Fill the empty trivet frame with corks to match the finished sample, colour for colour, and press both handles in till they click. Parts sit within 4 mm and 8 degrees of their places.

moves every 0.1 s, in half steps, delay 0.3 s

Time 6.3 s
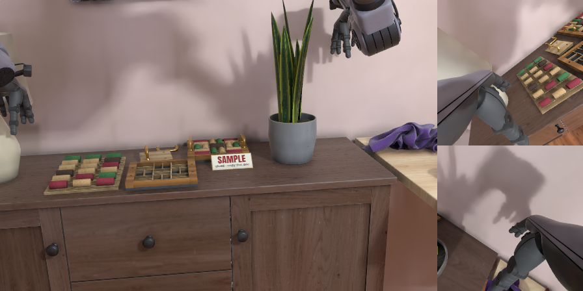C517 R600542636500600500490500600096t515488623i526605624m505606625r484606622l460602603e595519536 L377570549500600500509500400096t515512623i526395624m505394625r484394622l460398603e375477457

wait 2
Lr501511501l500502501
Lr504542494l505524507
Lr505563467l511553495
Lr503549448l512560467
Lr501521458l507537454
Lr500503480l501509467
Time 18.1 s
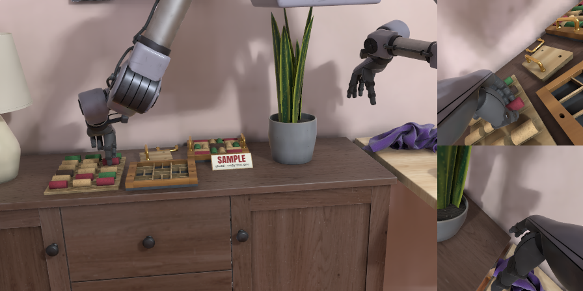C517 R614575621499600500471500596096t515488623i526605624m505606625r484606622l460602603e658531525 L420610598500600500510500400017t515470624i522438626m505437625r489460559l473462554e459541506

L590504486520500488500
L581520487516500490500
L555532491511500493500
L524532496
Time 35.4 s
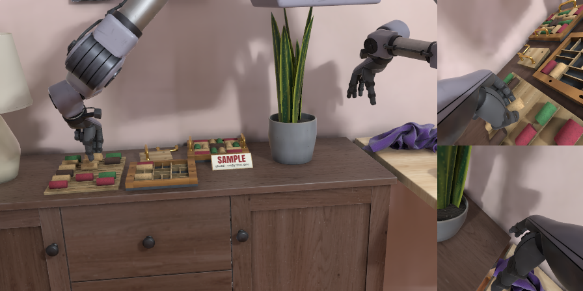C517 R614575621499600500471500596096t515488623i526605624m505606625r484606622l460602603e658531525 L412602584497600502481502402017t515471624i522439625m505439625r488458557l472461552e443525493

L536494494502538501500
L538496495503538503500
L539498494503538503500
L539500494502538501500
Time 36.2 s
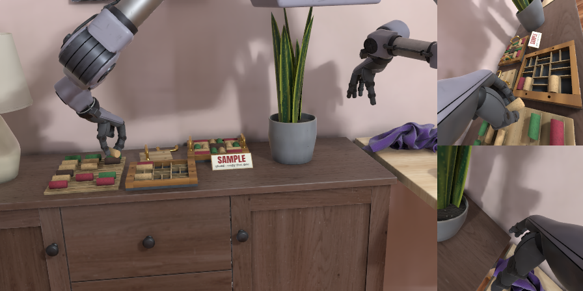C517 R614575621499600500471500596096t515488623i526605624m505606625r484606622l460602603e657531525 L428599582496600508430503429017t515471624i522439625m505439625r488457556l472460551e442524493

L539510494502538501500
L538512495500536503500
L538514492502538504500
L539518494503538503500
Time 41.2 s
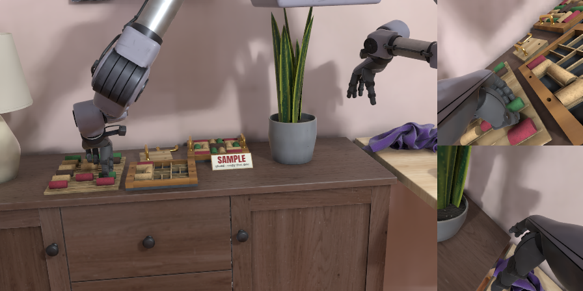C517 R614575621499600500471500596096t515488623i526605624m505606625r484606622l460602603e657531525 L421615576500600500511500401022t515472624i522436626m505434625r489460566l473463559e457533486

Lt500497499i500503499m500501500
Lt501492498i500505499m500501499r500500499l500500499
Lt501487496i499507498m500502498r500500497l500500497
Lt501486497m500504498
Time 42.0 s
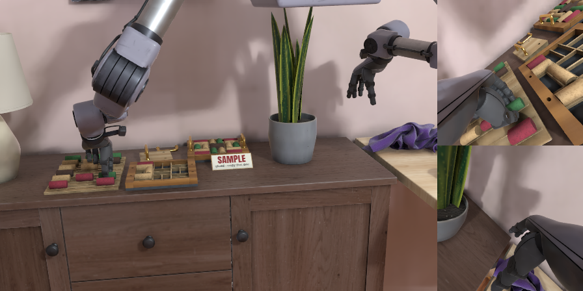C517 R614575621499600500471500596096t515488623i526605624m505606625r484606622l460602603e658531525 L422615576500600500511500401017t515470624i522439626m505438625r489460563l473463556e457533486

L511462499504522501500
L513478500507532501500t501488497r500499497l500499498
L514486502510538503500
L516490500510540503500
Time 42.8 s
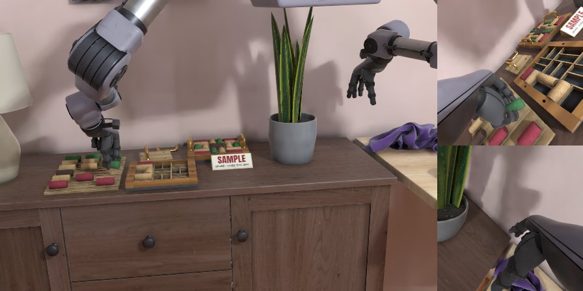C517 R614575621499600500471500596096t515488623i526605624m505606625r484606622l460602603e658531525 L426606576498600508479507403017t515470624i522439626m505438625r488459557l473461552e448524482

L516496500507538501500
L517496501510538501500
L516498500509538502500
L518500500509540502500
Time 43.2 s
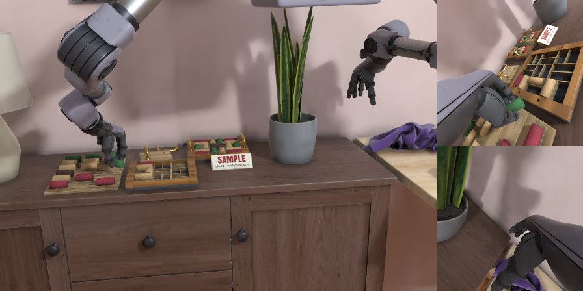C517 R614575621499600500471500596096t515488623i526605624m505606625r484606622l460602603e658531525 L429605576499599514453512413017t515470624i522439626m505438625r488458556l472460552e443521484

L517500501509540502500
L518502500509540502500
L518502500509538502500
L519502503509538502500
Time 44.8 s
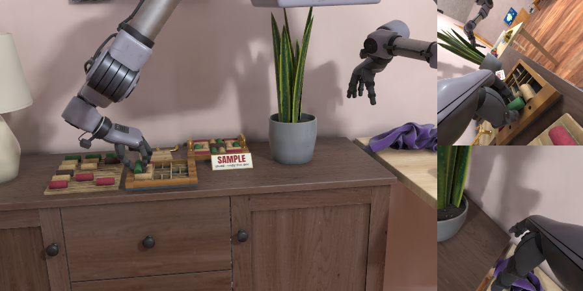C517 R614575621499600500471500596096t515488623i526605624m505606625r484606622l460602603e657531525 L444610578517594531402519496017t514470624i522438626m505437625r488458556l472460552e449534504

R500500500 Lt502492498i499507498m500504499
L502506494498498499500t500497499i500502499m500501499l500501501
L502508491t500501500i500499500m500499500r500501500
L502508491498498499500
L502508494498498499500t501501500
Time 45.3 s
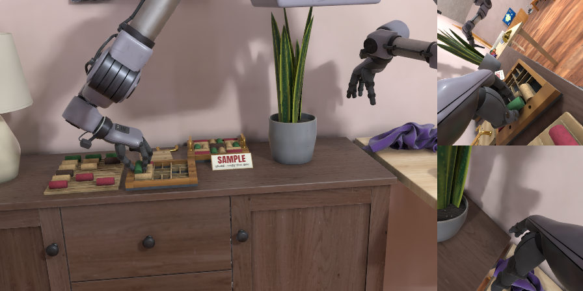C517 R614575621499600500471500596096t515488623i526605624m505606625r484606622l460602603e657531525 L444610578516594531402518497017t515470624i522438626m505437626r488457556l472460551e450535504

Lt502502501i500499500m500500499
Lt503505501i500497500m500498500
Lt503509501i501492499m500494499r500501503l500501502
L503502497498498499500t504514501i501488499m500491500r500501505l500501504
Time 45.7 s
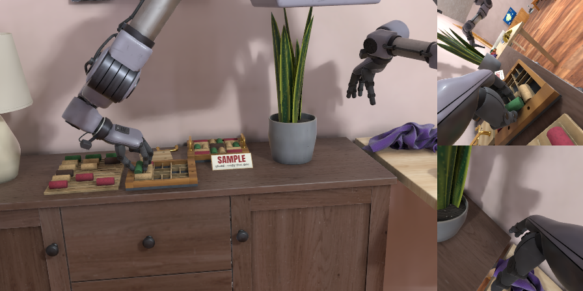C517 R614575621499600500471500596096t515488623i526605624m505606625r484606622l460602603e657531525 L444611577516594531402518496020t512470624i522436626m505435626r488458556l472461552e450534503

L499484502497494497500t505516501i501488499m500494500r500500506l500502505
L492466506496488499500t505515501i501490499m500498500r500501506l500501505
L486466517494478498500t502506500i500499500m500501500r500501505
L485478521493468496500t499496500i500504501l500500502
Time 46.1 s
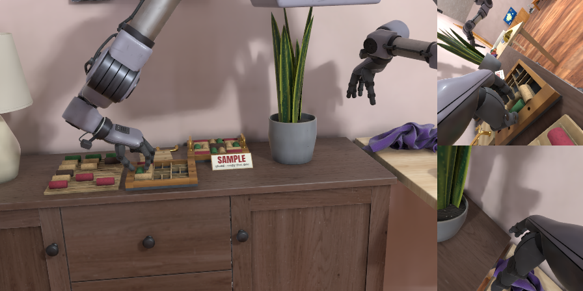C517 R614575621499600500471500596096t515488623i526605624m505606625r484606622l460602603e657531525 L444610577516594530402519494038t515479624i523426625m505426625r488459560l473462555e449534503

L486490523493462496500t498493500
L485492521491460498500t498494500r500500501l500500501
L484494523491462498500
L484494523491462498500
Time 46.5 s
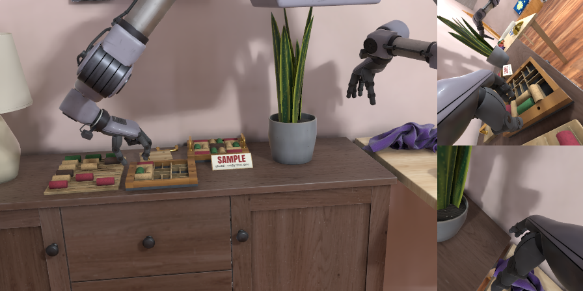C517 R614575621499600500471500596096t515488623i526605624m505606625r484606622l460602603e657531525 L441605581513595528405519477042t516483624i523426625m505427625r489460565l473462559e446531500

L482496524491462498500
L482498524491462498500
L483498527493462496500
L483500527494462498500
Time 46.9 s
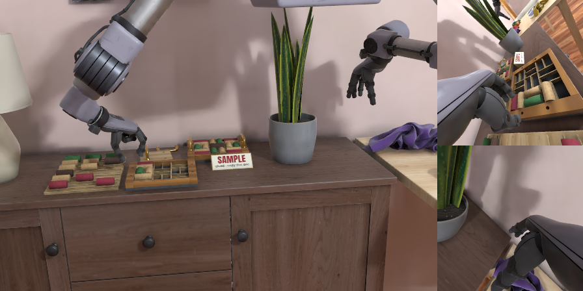C517 R614575621499600500471500596096t515488623i526605624m505606625r484606622l460602603e657531525 L437604585506597524417518448037t515479624i523427626m505427625r489460566l473462560e445529498

L480500527493462499500
L480502527491462498500
L480504530491462498500
L478504529491462498500
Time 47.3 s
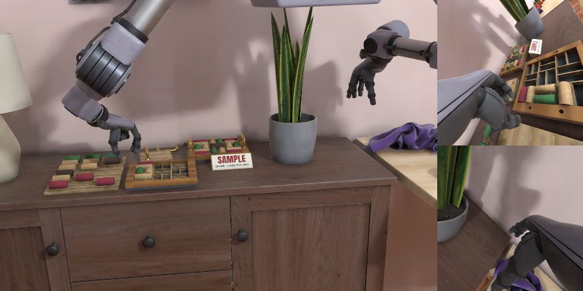C517 R614575621499600500471500596096t515488623i526605624m505606625r484606622l460602603e657531525 L434604590503598520432517429037t515479624i523427626m505427625r489460566l473462560e446530498

L480506527491462498500
L480506527490462499500
L480508530490462499500
L480510530490462499500
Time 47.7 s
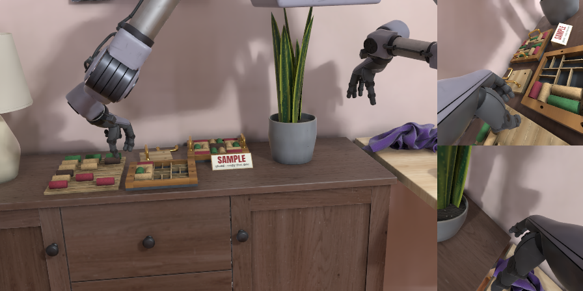C517 R614575621499600500471500596096t515488623i526605624m505606625r484606622l460602603e657531525 L428604596501599513457512410037t515479624i523427626m505427625r489460566l473462560e450534501

L480512527493462499500
L478514529493462499500
L476518532491464498500
L475520533490468499500
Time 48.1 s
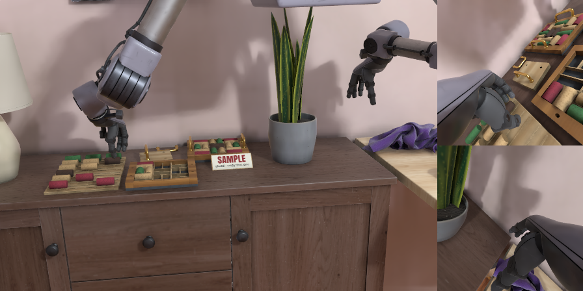C517 R614575621499600500471500596096t515488623i526605624m505606625r484606622l460602603e657531525 L425606601500600507480506402037t515479624i523427626m505427625r489460566l473462560e455538505

L481516526494476501500
L489512517496484502500
hold
L499502502
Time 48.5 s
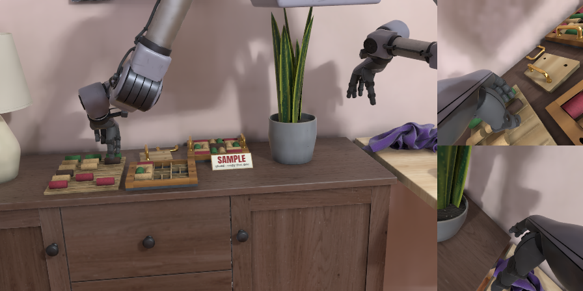C517 R614575621499600500471500596096t515488623i526605624m505606625r484606622l460602603e657531525 L420610608500600501505501400037t515479624i523427626m505427625r489460566l473462560e460542515

L498502499500500500500
hold
L500500500
L500502500t500499500i500503500m500502500
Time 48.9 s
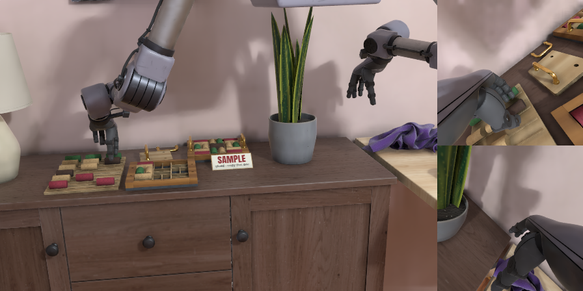C517 R614575621499600500471500596096t515488623i526605624m505606625r484606622l460602603e657531525 L419611609500600500509500400037t515479624i523427626m505427625r489460566l473462560e461543518

L499514502500496500500t500496500i499506500m500505500
L499524504500494500500m500505500
L500520503500494500500t500495500i499506500m500505500
L500512500t500496500i499506500m500505500
L498504499t500496500i499506500m500505500
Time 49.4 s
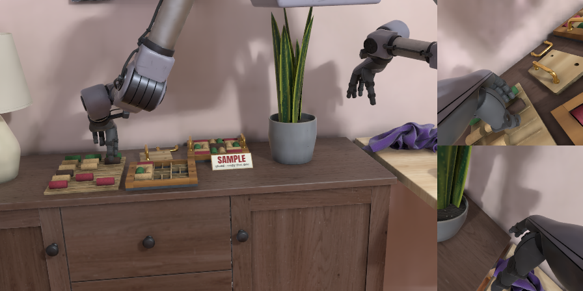C517 R614575621499600500471500596096t515488623i526605624m505606625r484606622l460602603e657531525 L418613609500600500511500401031t515477624i522431626m505431625r489460566l473462560e462544520

Lt500495500i499506500m500505500
Lt500495500i500502500m500505500
Lt500498500i500503499m500501500
Lt500494498i500505498m500502498r500500499l500500499
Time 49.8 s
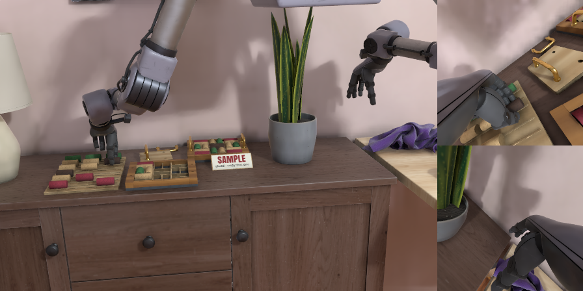C517 R614575621499600500471500596096t515488623i526605624m505606625r484606622l460602603e657531525 L418615609500600500513500401021t515473625i522437626m505436625r489460566l473462560e463544520

Lt501490497i499507498m500504498r500500497l500500497
Lt501487496i499507498m500505498
Lr500500497l500500497
L500498500i499508498m500506498r500500497l500500498
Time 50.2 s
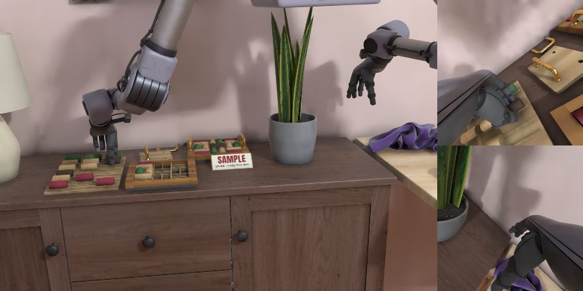C517 R614575621499600500471500596096t515488623i526605624m505606625r484606622l460602603e657531525 L418615609500600500513500401019t515472625i522439626m505438626r489460566l473462559e463544521

L501492498l500500498
L507470495r500500497l500500498
L517450489500502503500
L544446472501502506500m500505498r500499497l500499498
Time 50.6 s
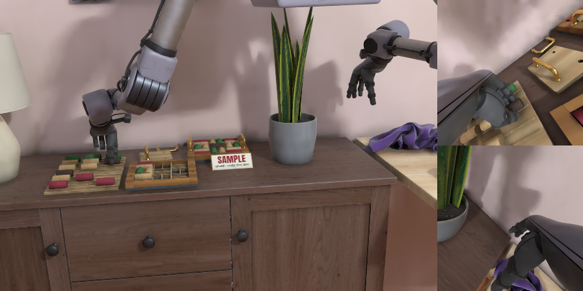C517 R614575621499600500471500596096t515488623i526605624m505606625r484606622l460602603e657531525 L418615609500600500513500401017t515471624i522439626m505438625r489460562l473462556e463544520

L574454455499502507500
L594470443498502509500
L600486440499502510500r500499498l500499498
L600502440499502510500
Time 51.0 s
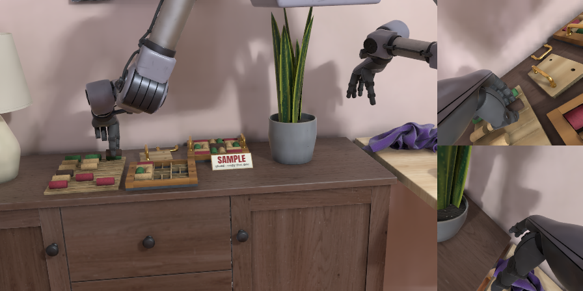C517 R613575621498600500471500596096t515488623i526605624m505606625r484606622l460602603e657531525 L424605605497600500512500401017t515471624i522440626m505439625r488459558l473462553e466545508

L598512442498504509500
L597524443498504509500
L588534448499502507500
L563540462499500504500
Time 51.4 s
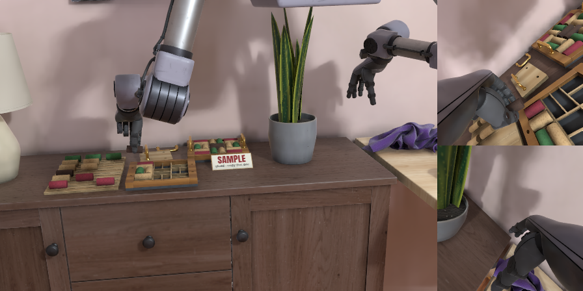C517 R614575621499600500471500596096t515488623i526605624m505606625r484606622l460602603e657531525 L442602595490600499511501401017t515471624i522440626m505439625r488458556l472461551e479547497

L534540479
L511526493499502502500
hold
L500502500500500500500
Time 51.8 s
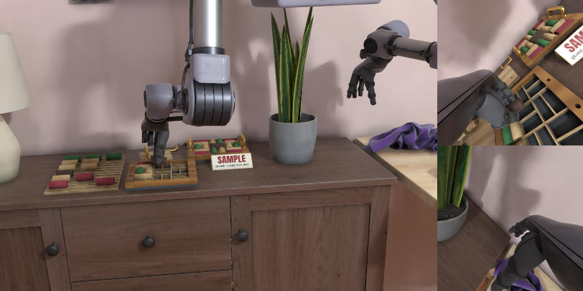C517 R614575621499600500471500596096t515488623i526605624m505606625r484606622l460602603e657531525 L460608585485599499510500400017t515471624i522440626m505439625r488458556l472461551e500547489

L500500500
hold
Lt502491498i500506498m500504498r500499500l500499500
L502502501501500498500t501497499i500502499m500501499r500499500
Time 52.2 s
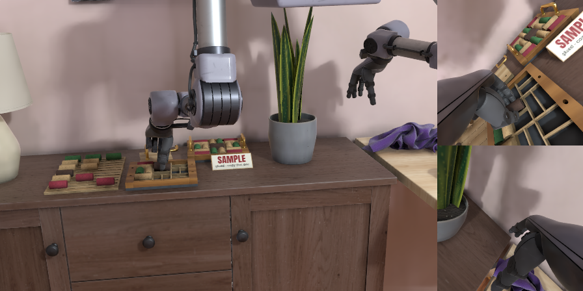C517 R614575621499600500471500596096t515488623i526605624m505606625r484606622l460602603e657531525 L461612584484599498509500400017t515471624i522440626m505439625r488458556l472461551e503547489

L503504503501500496500t500501500i500499500m500499500r500501500l500501500
L500504503500500487500r500501500l500501500
L496504502501500480500i500499500m500499500
L493504499501500480500t500501500i500499500m500499500
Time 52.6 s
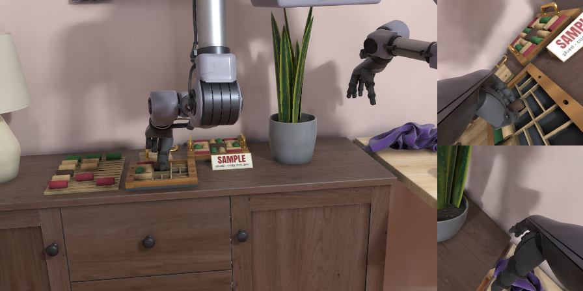C517 R614575621499600500471500596096t515488623i526605624m505606625r484606622l460602603e657531525 L461612584485599499509500400018t515472624i522439626m505439625r488457556l472460551e503547489

L496504499501500483500t500503500i500497500m500497500
L500500500t500506500i501493500m500493500r500501503l500501502
L499494502t500507500i501490499m500491500r500501505l500501504
L493476502t500504500r500500507l500500506
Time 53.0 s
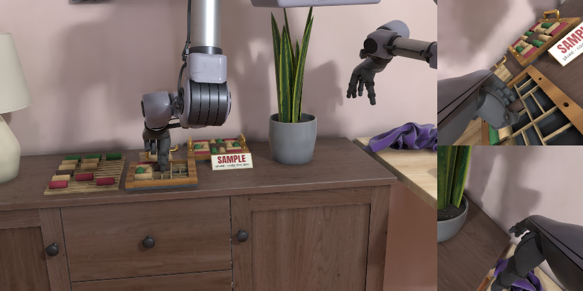C517 R614575621499600500471500596096t515488623i526605624m505606625r484606622l460602603e657531525 L461613584496600499509500400021t515473624i522438626m505437625r488458556l472461551e496547489

L479462503t500501500r500501506l500501505
L447462510t500499500i500499500r500501505l500501504
L418474520
L401484524l500500502
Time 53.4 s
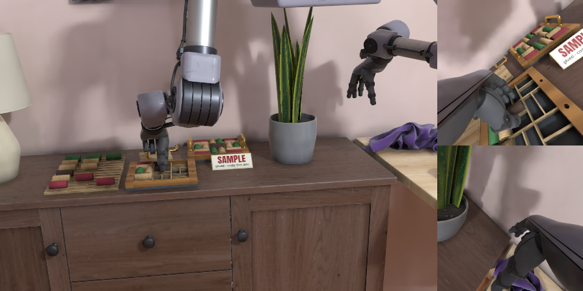C517 R614575621499600500471500596096t515488623i526605624m505606625r484606622l460602603e657531525 L460610585500600500509500400037t515480624i523428625m505428625r489459562l473462556e491546487

L400492523
L397496523
L399500525
L397506523
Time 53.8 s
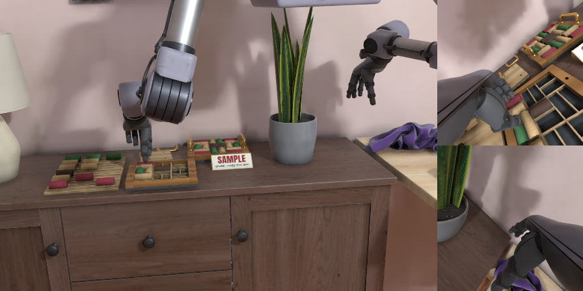C517 R614575621499600500471500596096t515488623i526605624m505606625r484606622l460602603e657531525 L443605588500600500509500400037t515479624i523427625m505428625r489460566l473463559e470542490

L400510523
L404514521
L410516521
L431518518
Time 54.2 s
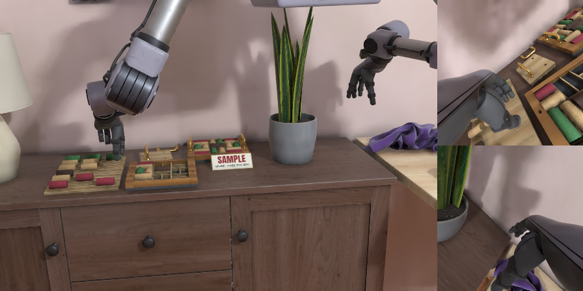C517 R614575621499600500471500596096t515488623i526605624m505606625r484606622l460602603e657531525 L425605592500600500509500400037t515479624i523427625m505428625r489460566l473463560e459538496

L454516511
L479510506
L493504502
hold
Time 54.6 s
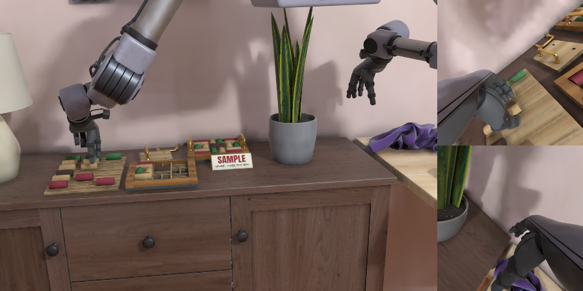C517 R614575621499600500471500596096t515488623i526605624m505606625r484606622l460602603e657531525 L406608596500600500509500400037t515479624i523427625m505428625r489460566l473463560e451536508

hold
hold
hold
L501500498
hold
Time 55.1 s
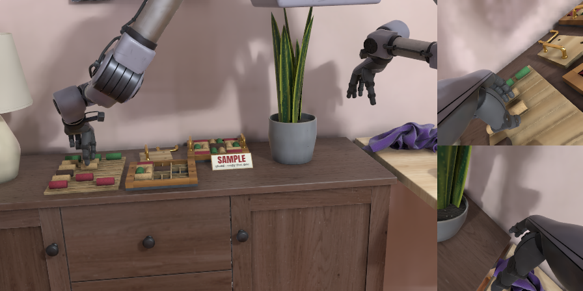C517 R614575621499600500471500596096t515488623i526605624m505606625r484606622l460602603e657531525 L404610597500600500509500400037t515479624i523427625m505428625r489460566l473463560e450536511

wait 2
L499516502500498500500t500498500i500501500m500502500
L499532502t500495500i500505500m500505500
L500528503500498500500t500495500m500505500
L499514502t500495500i500505500m500505500
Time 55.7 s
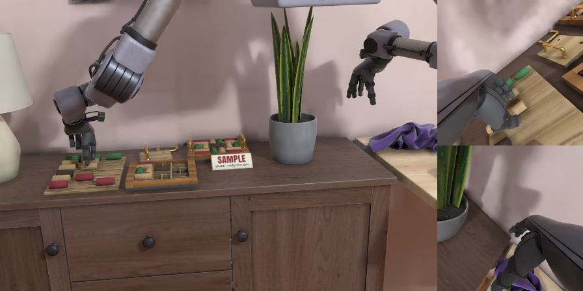C517 R614575621499600500471500596096t515488623i526605624m505606625r484606622l460602603e657531525 L404610597500600500509500400037t515479624i523427625m505428625r489460566l473463560e450536511

Lt500496500i500505500m500504500
Lt500496500i500505500m500503501
Lt500496500i500505500m500504500
Lt501500500i500505500m500499500
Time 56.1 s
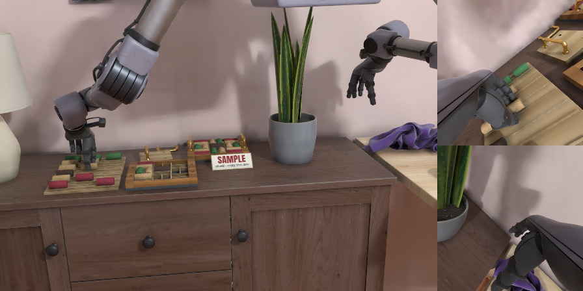C517 R614575621499600500471500596096t515488623i526605624m505606625r484606622l460602603e657531525 L403614597499600500510500401024t515473624i522433625m505435625r489460566l473463560e452538514

Lt500499500i500501500m500501500
Lt501494498i500501499m500503499l500500499
Lt501489497i500503498m500505498r500500498l500500498
Lt501487496i500505498m500506497r500500497l500500497
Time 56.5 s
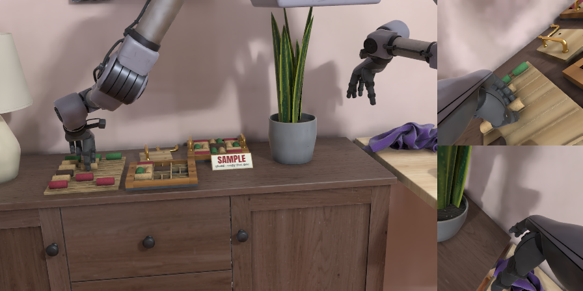C517 R614575621499600500471500596096t515488623i526605624m505606625r484606622l460602603e657531525 L403615597500600500510500401020t515472625i522438626m505437625r489460566l473463560e452538514

L500498500t501489497i500506498m500506498r500500497
L502492501r500500497l500500498
L508470499500504500500r500500497l500500498
L515452497500510500500r500500497l500500498
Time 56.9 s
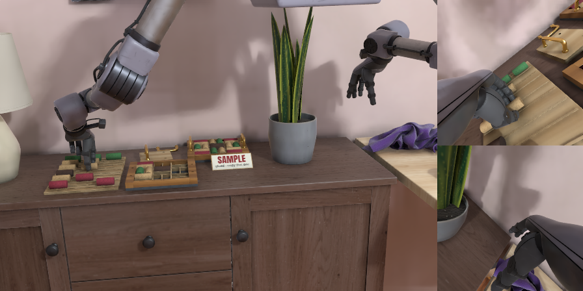C517 R614575621499600500471500596096t515488623i526605624m505606625r484606622l460602603e657531525 L404615597500600500510500401017t515470624i522437625m505438625r489460564l473463558e452538514

L524454496501520506500
L532468496501530508500t500489497r500499497l500499498
L539478496502536507500
L537484497501538506500
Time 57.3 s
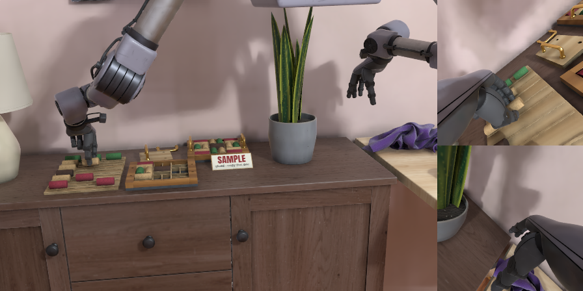C517 R614575621499600500471500596096t515488623i526605624m505606625r484606622l460602603e657531525 L406608596499600500506500400017t515470624i522437625m505438625r489460560l473463555e450536508

L538488495499538507500r500499499l500499498
L539490496501538508500
L544492495501538508500
L544492495501538508500r500499499l500499499
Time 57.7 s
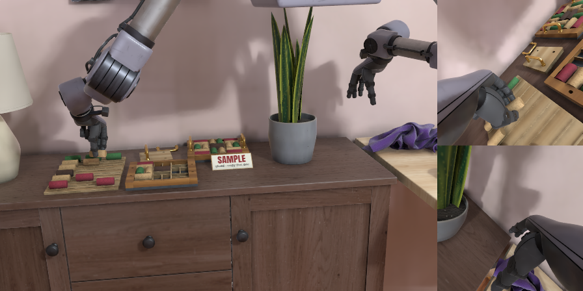C517 R614575621499600500471500596096t515488623i526605624m505606625r484606622l460602603e657531525 L413604596493600501480500402017t514470624i522438625m505438625r488459557l473462553e449534504

L545494496499538507500
L546496494499538507500
L548498496501538506500
L548500493501538508500
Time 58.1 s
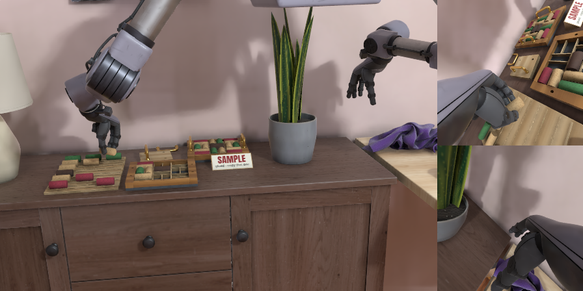C517 R614575621499600500471500596096t515488623i526605624m505606625r484606622l460602603e657531525 L420602595487599504458498409017t514470624i522438625m505438625r488458556l472461551e450534502

L546502494501538508500
L549504494501538508500
L546504494499536507500
L546506494499538507500
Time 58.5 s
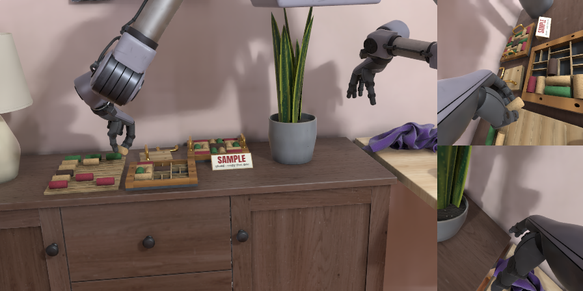C517 R614575621499600500471500596096t515488623i526605624m505606625r484606622l460602603e657531525 L431601594482598509433495426017t514470624i522438625m505438625r488457556l472460551e454537502

L544506495499538507500
L546508494501538508500
L544510495501536508500
L546514494501538508500
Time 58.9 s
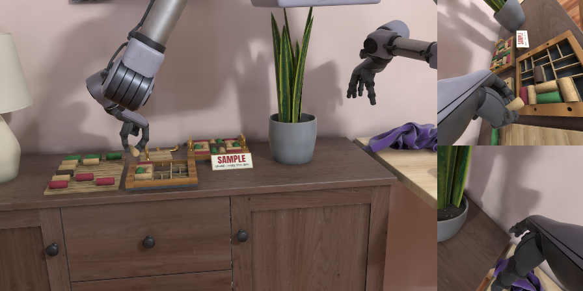C517 R614575621499600500471500596096t515488623i526605624m505606625r484606622l460602603e657531525 L440602594480597513418491444017t514470624i522438625m505438625r488457556l472460551e458540503

L549518494501536508500
L552526494499534507500
L538532495498526506500
L518530500499514504500
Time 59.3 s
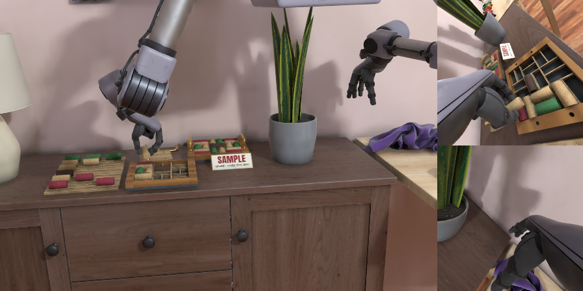C517 R614575621499600500471500596096t515488623i526605624m505606625r484606622l460602603e657531525 L449604593479596520406486468017t514470624i522438625m505438625r488457556l472460551e465544505

L506520499
L501508498
hold
hold
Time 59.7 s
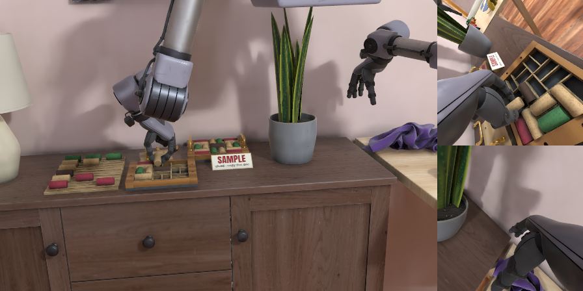C517 R614575621499600500471500596096t515488623i526605624m505606625r484606622l460602603e657531525 L457611592479595524403481486017t514470624i522438625m505438625r488457556l472460551e475548509

L497500497498502499500t501492498i500504499m500505498
L497500495493504499500t500497500i500501500m500502500
L497502500483502499500t500501500i500499500m500499500
L501504506474500499500
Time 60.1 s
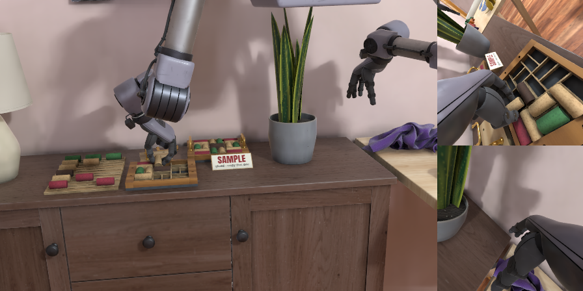C517 R614575621499600500471500596096t515488623i526605624m505606625r484606622l460602603e657531525 L457611592479595523403481486017t514470624i522438625m505438625r488457556l472460551e475548509

L501504508473500498500i500499500m500499500
L501502506477500499500t500501500i500499500m500499500
L500500503487500500500t500503500i500497500m500497500
L499492502t500507500i501493500m500492500r500501503l500501502
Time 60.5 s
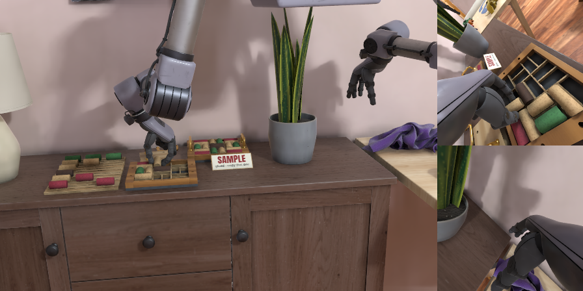C517 R614575621499600500471500596096t515488623i526605624m505606625r484606622l460602603e657531525 L456612592480597511402481490020t514472624i522436625m505437626r488457556l472460551e476549515

L496470502498496499500t501506500m500492500r500502506l501502505
L489448507501492498500i500495500r500503507l501502506
L481444513501482498500r500501506l500501505
L476452516503470497500r500500504l500500504
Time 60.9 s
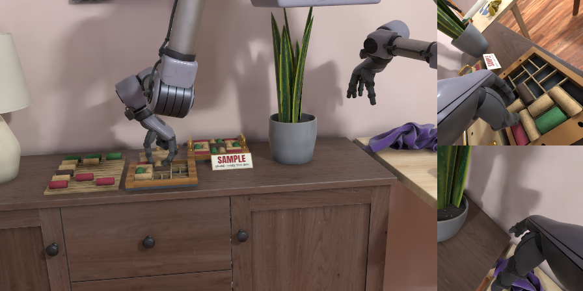C517 R614575621499600500471500596096t515488623i526605624m505606625r484606622l460602603e657531525 L456611592481598503402481491030t514476624i522431625m505431626r488458557l472461552e477549521

L472460521502462494500
L472470521502462494500
L471480522504462495500r500500501
L474484522504462495500
